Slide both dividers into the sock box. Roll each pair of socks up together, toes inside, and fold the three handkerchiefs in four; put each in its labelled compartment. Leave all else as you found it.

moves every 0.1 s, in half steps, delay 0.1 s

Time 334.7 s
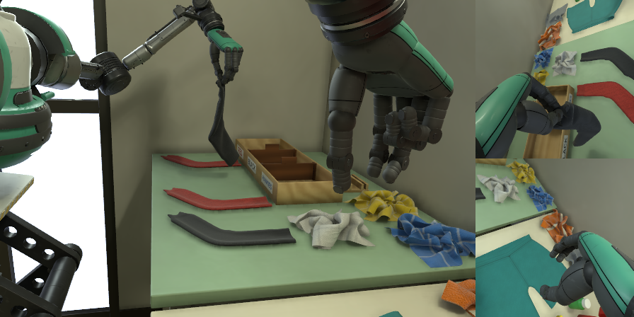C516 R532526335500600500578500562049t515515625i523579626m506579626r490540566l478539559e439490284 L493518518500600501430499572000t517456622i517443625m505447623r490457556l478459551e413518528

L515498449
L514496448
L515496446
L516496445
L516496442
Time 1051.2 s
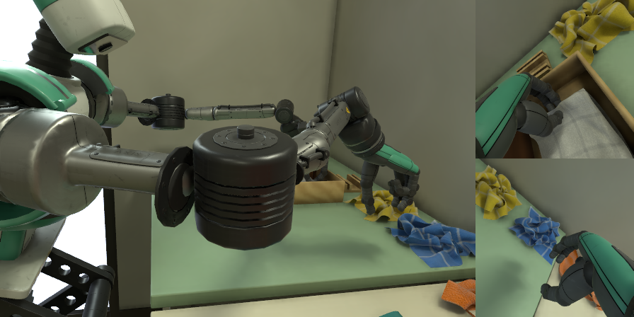C516 R575566417510599503595489528045t515517624i524577625m506577625r490540566l478539559e504531334 L560588514494600499402494480005t516461623i523441625m506441624r490459560l479460555e455544521

L491494498502500491500t500507501i500497500m500497500r500500504
L494492498500500493500t500506500i500496500m500495500l500500502
L496488499501500496500t500501500i500498500m500498500r500500501
L497486500501500496500t500504500i500496500m500496500l500500502
L496484499501500496500t500502500
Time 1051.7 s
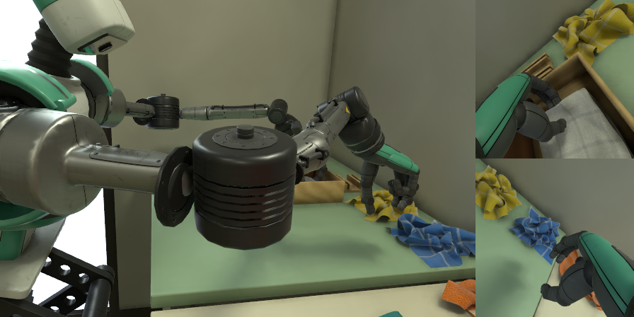C516 R575566417510599503595489528045t515517624i524577625m506577625r490540566l478539559e504531334 L558587513500600500402500480023t515472624i523434625m506434625r490460566l478460558e451544524

L496472499t500503500i500497500m500497500
L494460498501500498500t500502500i500498500l501500500
L494450498t500503500i500498500m500498500
L494450498501500498500t500503500i500498500m500498500
L496450499500500497500i500498500m500498500
